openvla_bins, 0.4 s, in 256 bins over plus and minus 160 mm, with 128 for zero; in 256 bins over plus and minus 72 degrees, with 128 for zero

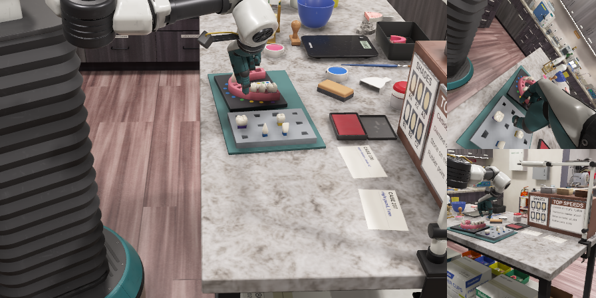R 43 -150 1295, 11 79 60, -25 -56 79, 19, tips 15 23 125, 15 71 125, 6 43 74, -10 40 66, -21 39 59. Base. Camera 706, 1 -84 -54

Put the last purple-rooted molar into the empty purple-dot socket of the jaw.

128 160 141 127 135 140 49 128 128 128 128 128 128 128 128 128 128 128 128 128 128 128 128 128 128
